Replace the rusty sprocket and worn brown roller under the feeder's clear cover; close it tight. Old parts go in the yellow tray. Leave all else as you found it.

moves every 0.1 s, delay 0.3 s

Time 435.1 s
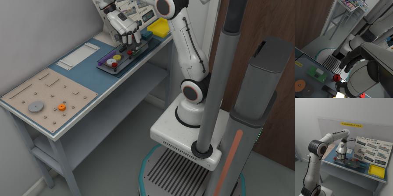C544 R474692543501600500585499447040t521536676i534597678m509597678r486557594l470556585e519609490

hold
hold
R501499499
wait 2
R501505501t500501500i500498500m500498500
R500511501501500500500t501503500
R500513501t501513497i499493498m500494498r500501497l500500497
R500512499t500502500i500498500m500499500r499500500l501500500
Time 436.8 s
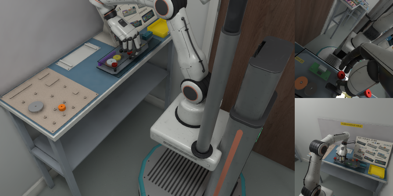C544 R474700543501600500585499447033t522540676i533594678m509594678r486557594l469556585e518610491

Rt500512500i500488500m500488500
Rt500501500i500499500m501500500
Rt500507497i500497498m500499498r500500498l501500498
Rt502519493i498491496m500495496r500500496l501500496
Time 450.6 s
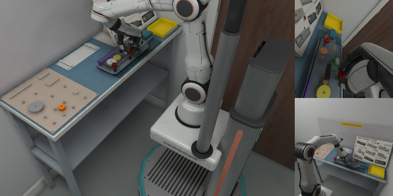C544 R474699543501600499577500564015t521549675i533586678m508585677r486559581l469559573e536601471

R500498500501455501500
R500498500501460502500
R500498500500466502500
R500498500500472501500
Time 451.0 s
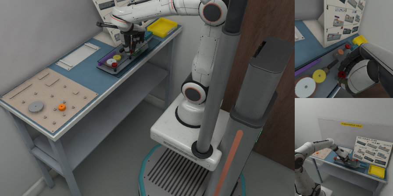C544 R475700543502600499515501599015t521549675i533586678m508585677r485561579l469559572e556599460

R499498500500476501500
R500498500500479502500
R500499500500480501500
R500499500500481501500
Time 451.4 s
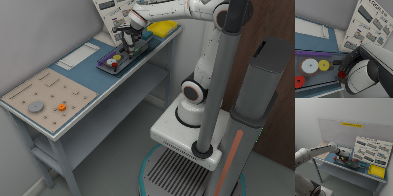C544 R475700543502600499462502592015t520549675i533586678m508585677r485561579l469559572e565601452

R500500500500482501500
R500500500500482501500
R500500500500482501500
R500500500500480500500
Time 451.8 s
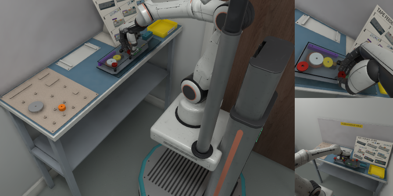C544 R475699543502600500435501576015t520549675i533586678m508585677r485561579l469559572e564601449

R500500500499478500500
R500500501499476500500
R500499501499474501500
R500499500500471501500
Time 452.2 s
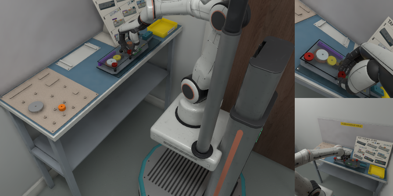C544 R475699543502600501417501555015t520549675i533586678m508585677r485561579l469559572e561601449

R500500500500467500500
R500500500499464500500
R500500501499459500500
R500501501499456499500
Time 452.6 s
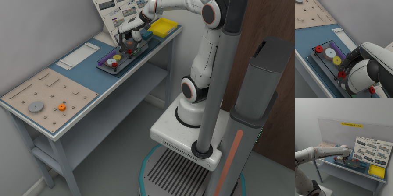C544 R475699543501600501402500519015t520549675i533586677m508585677r485561579l469559572e555599457

R499501501498457499500
R499501500498461499500
R500501500499467499500
R500500500499471498500
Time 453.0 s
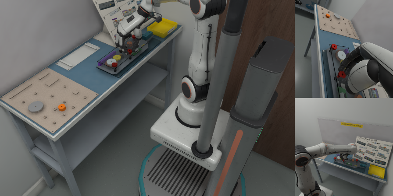C544 R475699543500600502408500460015t520549675i533586677m508585677r485561579l469559572e546600473

R500500500499476498500
R500501499499482499500
R500499499499490499500
R500498499
